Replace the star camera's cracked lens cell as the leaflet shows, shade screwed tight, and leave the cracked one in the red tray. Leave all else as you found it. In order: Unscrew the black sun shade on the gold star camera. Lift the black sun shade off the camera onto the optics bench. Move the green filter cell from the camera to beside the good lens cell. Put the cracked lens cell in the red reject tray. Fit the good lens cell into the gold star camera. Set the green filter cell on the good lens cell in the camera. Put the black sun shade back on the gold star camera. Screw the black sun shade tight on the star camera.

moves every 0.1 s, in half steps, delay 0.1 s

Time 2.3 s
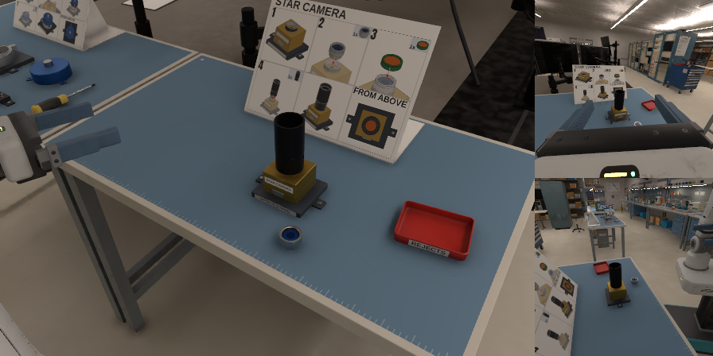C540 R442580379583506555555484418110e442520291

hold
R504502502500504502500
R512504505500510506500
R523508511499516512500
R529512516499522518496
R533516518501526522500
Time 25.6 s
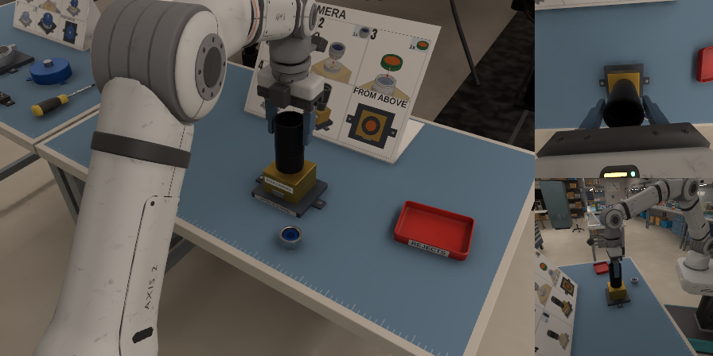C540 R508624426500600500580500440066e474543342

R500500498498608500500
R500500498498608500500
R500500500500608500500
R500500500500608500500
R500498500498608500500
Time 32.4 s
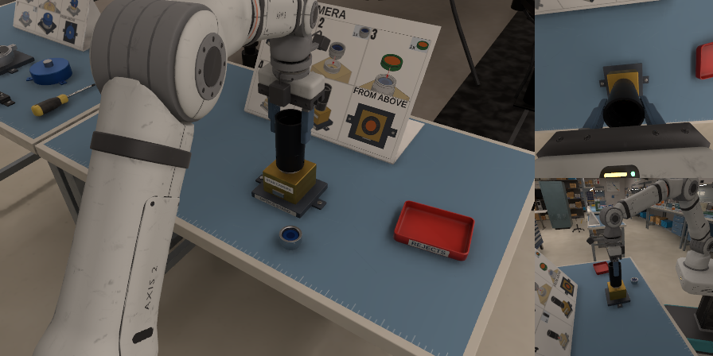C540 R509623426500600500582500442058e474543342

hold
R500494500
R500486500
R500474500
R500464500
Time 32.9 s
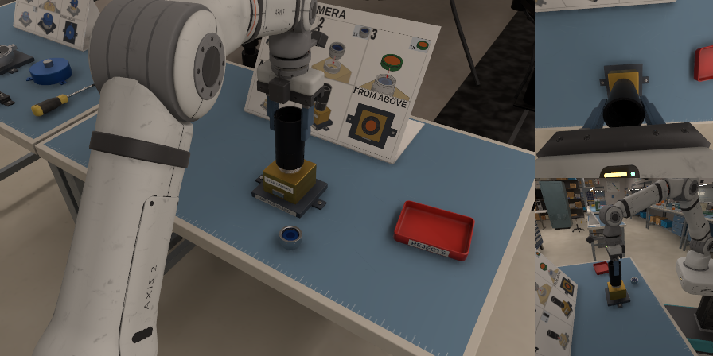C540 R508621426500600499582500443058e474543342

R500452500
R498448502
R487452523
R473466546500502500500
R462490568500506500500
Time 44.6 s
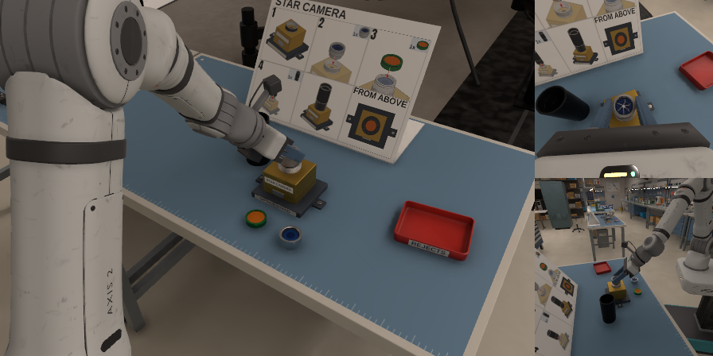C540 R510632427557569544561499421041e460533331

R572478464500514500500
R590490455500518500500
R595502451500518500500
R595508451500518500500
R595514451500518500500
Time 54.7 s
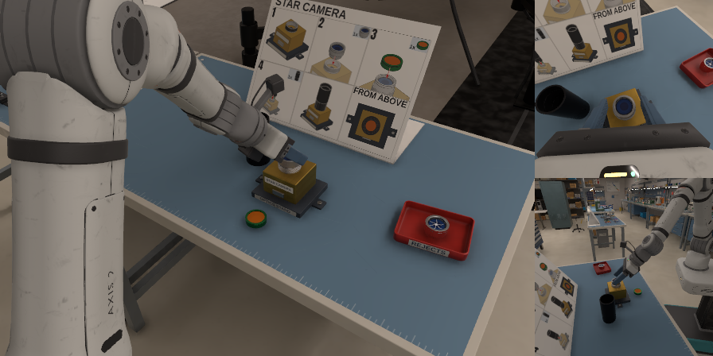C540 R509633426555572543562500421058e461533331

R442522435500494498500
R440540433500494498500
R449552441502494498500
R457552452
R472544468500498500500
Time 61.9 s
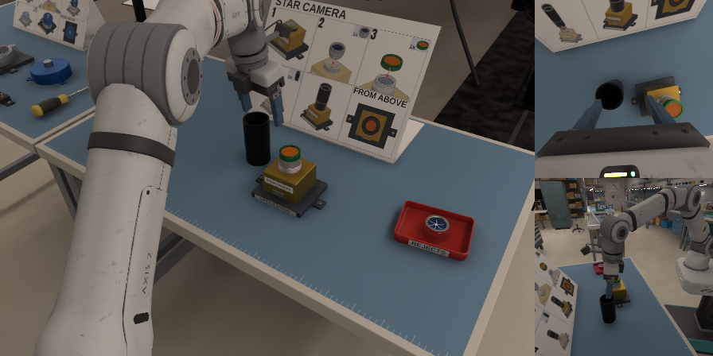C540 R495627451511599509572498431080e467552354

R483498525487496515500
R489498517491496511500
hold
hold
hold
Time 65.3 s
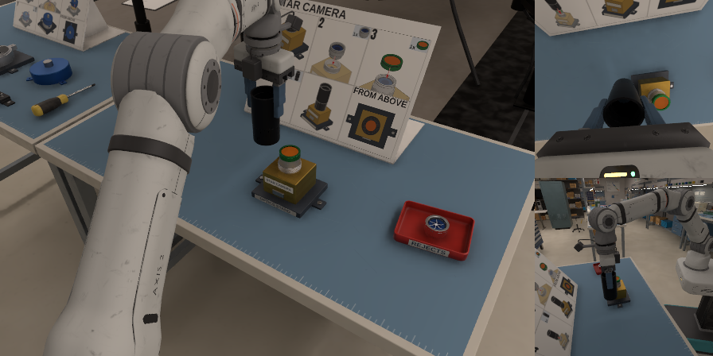C540 R498619444500600500577500436058e471555355

R536452432498496500500
R535472438498496500500
R529494448500496500500
R518512467
R507520484
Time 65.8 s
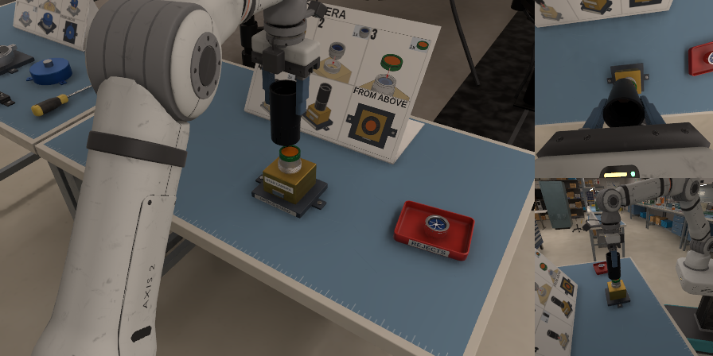C540 R507610428500600500579500439058e473543341

R502516496
hold
hold
hold
R500516500
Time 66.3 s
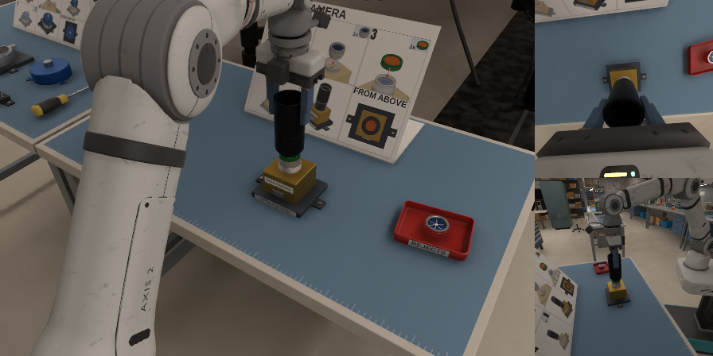C540 R508613425500600500580500439058e473542340

R500532500
R500540500
R500538500
R500532498
R500524500
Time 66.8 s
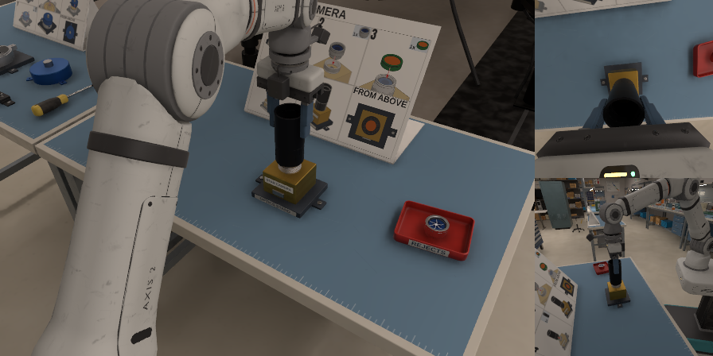C540 R508620426500600500580500439058e473543341

R500512500
hold
hold
R500502500500544500500
R500502500500588500500
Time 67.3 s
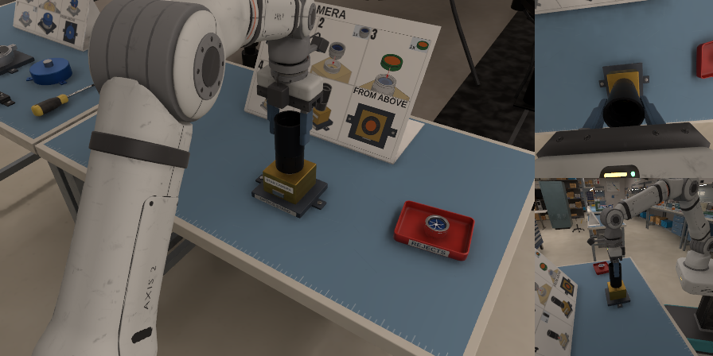C540 R508624426500600500580500439058e474543342

R500502500500606500500
R500502500500608502500
R500502500500606502500
R500502500500606502500
R500502500500608502500
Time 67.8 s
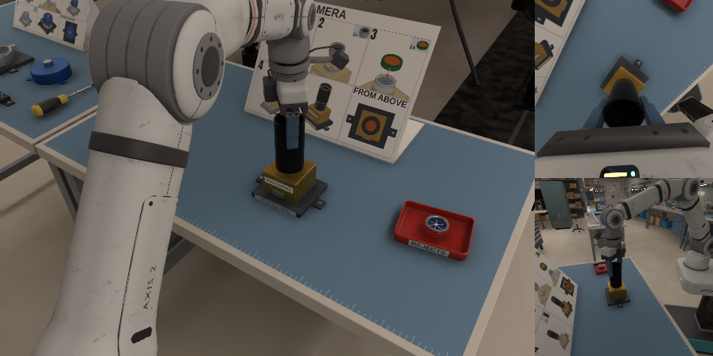C540 R508624426501600500500500400058e474543342

R500502500500608502500
R500502500500608502500
R500502500500608502500
R500502500500606502500
R500502500500606502500
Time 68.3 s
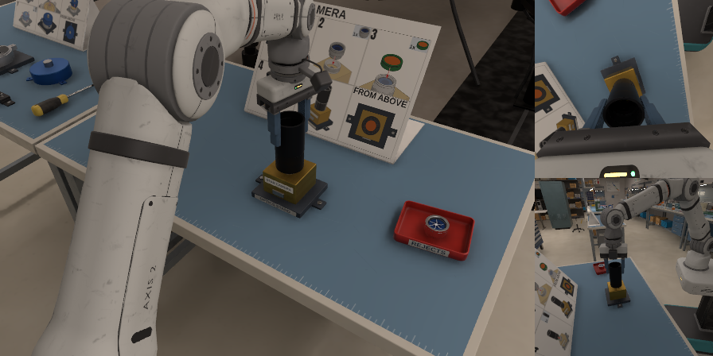C540 R508624426501600500415501447058e473543342

R500502500500608502500
R500502500500608504500
R500502500500606504500
R500502500500606502500
R500502500500608502500
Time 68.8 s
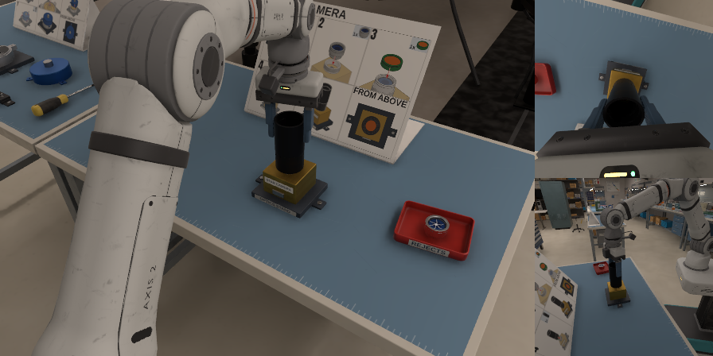C540 R508624426501600500410501543058e473543342

R500502500500608502500
R500502500500606502500
R500502500500606502500
R500502500502606502500
R500502500502606502500
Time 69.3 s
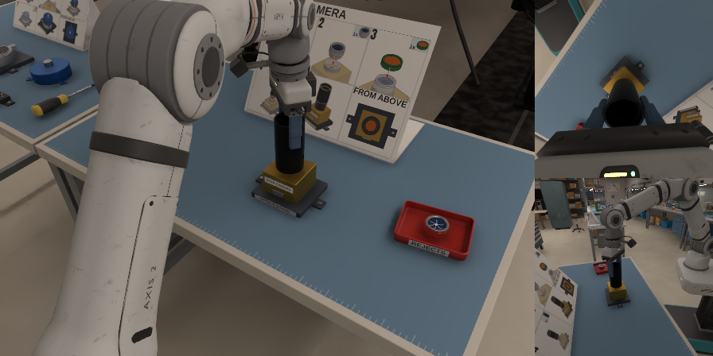C540 R508624426501600499488501599058e474543342

R500502500502606502500
R500502500502606502500
R500502502502608502500
R500502502502608502500
R500502502500606502500
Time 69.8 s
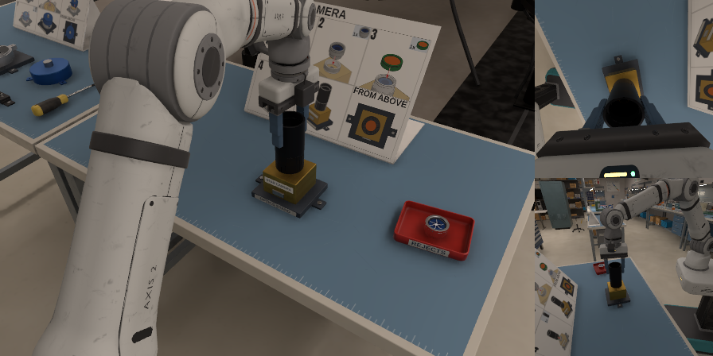C540 R508624426501600499578500563058e474543342

R502502502500602502500
R502502502500582500500
R502502502500556500510
R502502502500528500508
hold
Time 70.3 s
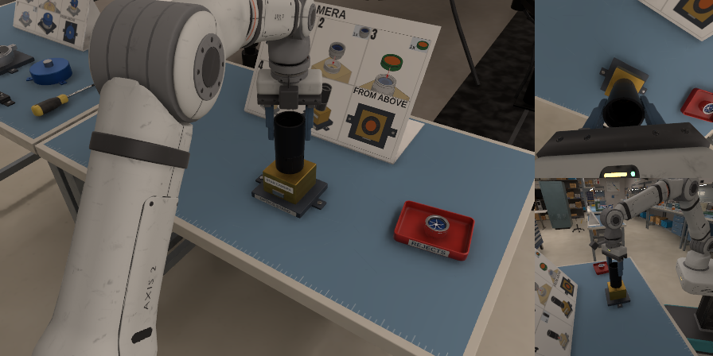C540 R508624426500600500599499487058e474543342

hold
hold
hold
hold
R500500500502454500500
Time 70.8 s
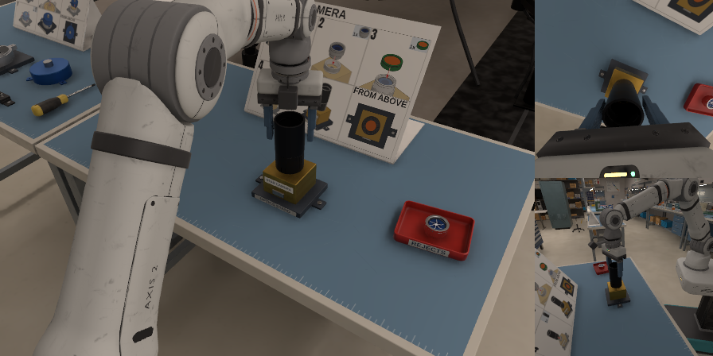C540 R509625426500600500599499483066e474544342

R498500498502410500500
R500498498500394500500
R500498500500392500500
R500500500500390500500
R500500500500390500500
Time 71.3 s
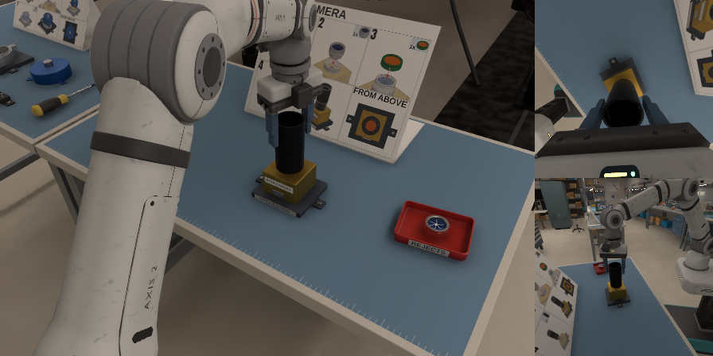C540 R509625426500600500578500562066e474543342

R500500500500392500500
R500500500502392500500
R500500500502392500500
R500498500500392500500
R500500500500392500500
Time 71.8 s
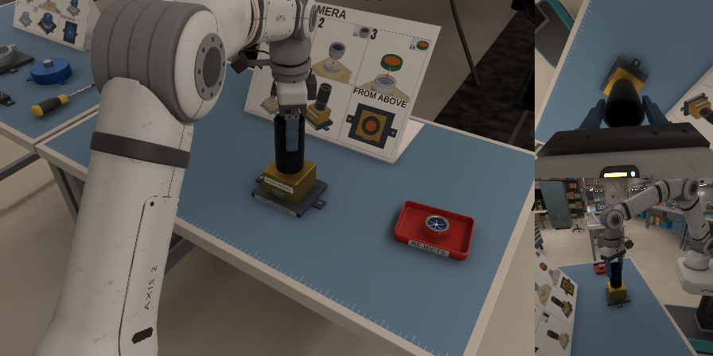C540 R509625426500600500487500599066e474543342

R500500500500392500500
R500500498502390500500
R500500500502390500500
R500500500500392498500
R500500500500392498500
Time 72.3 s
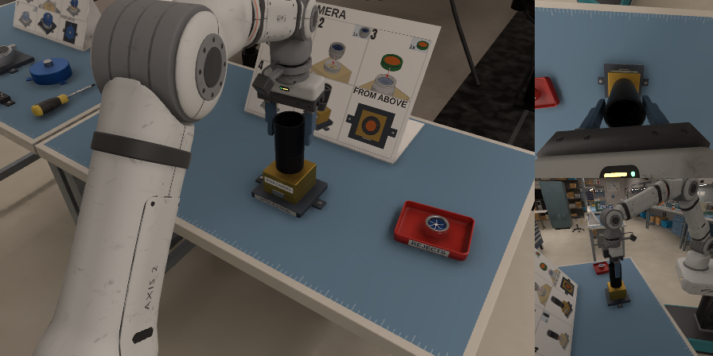C540 R509625426500600500408500540066e474543342

R498500500500392500500
R500498498500392500500
R500498500502392500500
R500500500502392500500
R500500500500390500500
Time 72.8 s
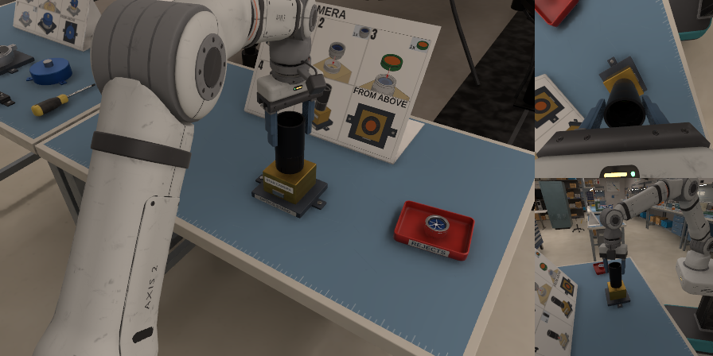C540 R508625426500600500418500443066e474544342

R500500500500398500500
R500500500502438500500
R500500498502478500500
hold
R500498500500500500480
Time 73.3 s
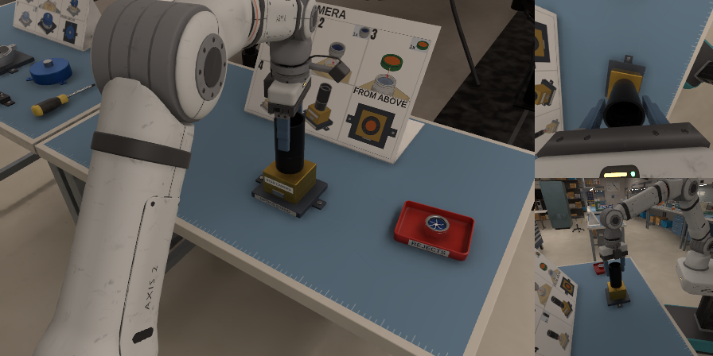C540 R508625426500600500464500407066e474543342

hold
R500500500
hold
hold
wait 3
R500500502500544500500
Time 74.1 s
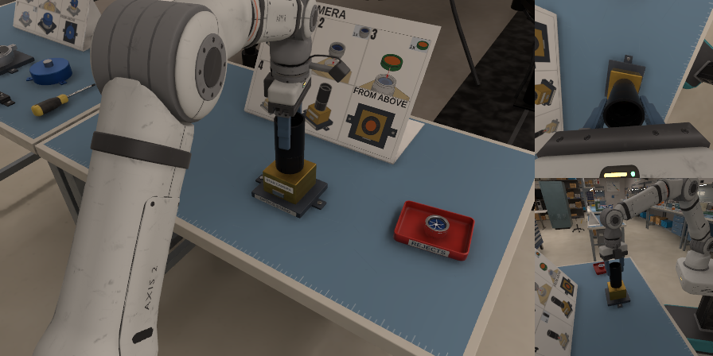C540 R508624426499600500464500407057e474543342

R500500502498588500500
R500500502498604500500
R500500502498606500500
R500500502498606500500
R500500502498606502500
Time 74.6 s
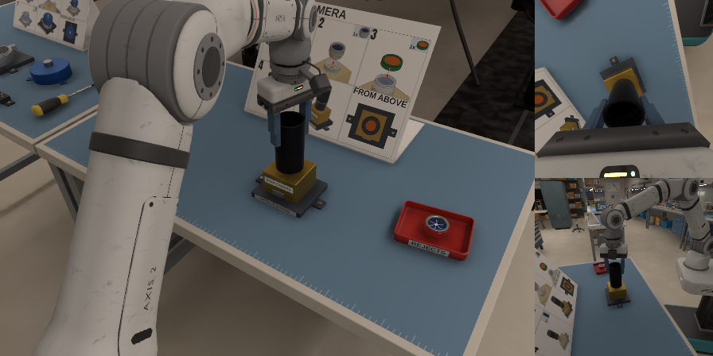C540 R508625425500600501417500444057e474543342

R500500502498606502500
R500500502498606502500
R502500502498606502500
R502500502498606504500
R502500502498606504500
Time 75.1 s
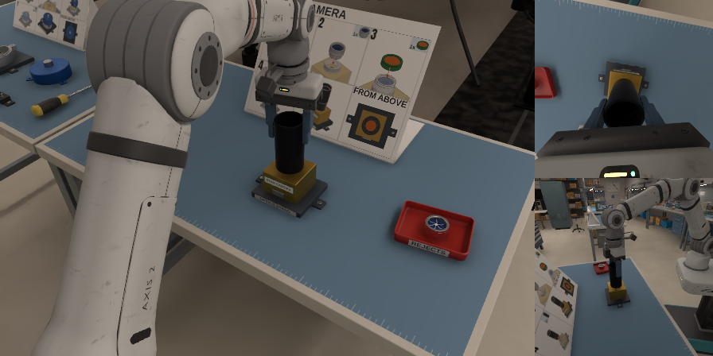C540 R508625425501600501412501547057e473543342

R502500502498606504500
R502500502500606504500
R502500502500606504500
R504500502500606504500
R504500500500606502500
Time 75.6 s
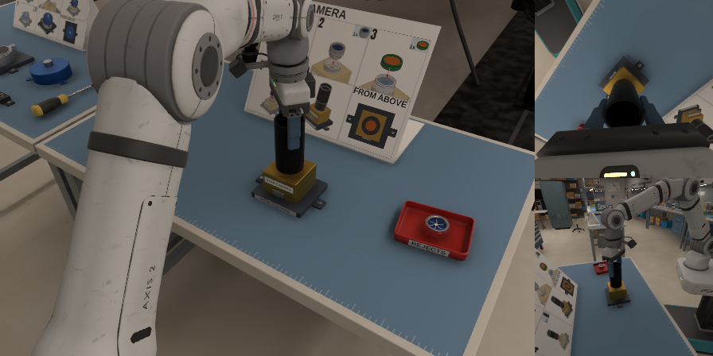C540 R508625426501600500491500600057e473543342

R504500500500606502500
R504500500500606502500
R504500500500606502500
R502500500500606502500
R502500500500606502500
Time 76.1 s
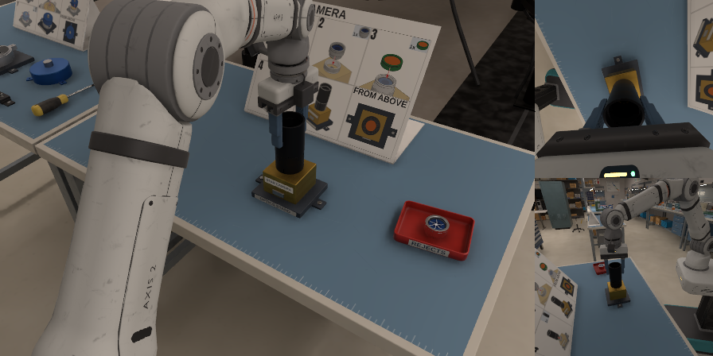C540 R508625426501600500578500563057e474544342

R502500498500602502500
R502500498500582502500
R502500498500556502510
R502500498500530502500
hold
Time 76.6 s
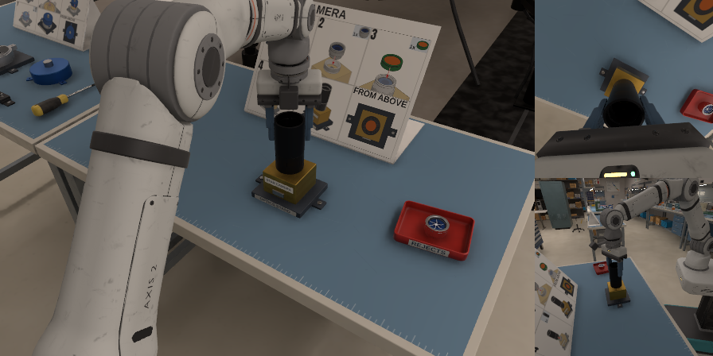C540 R508625426501600499600499492057e474544342

hold
hold
hold
R500500500502456500500
R500500500502410500500
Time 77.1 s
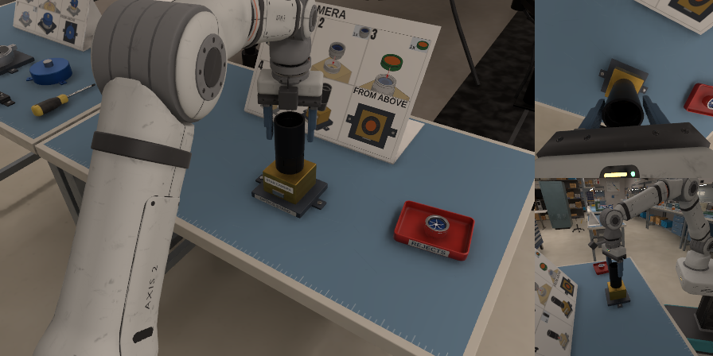C540 R509625426500600500599500483067e474544342

R498500500500392500500
R500500500500390500500
R500500500502390500500
R500498500502392500500
R500498500500392500500
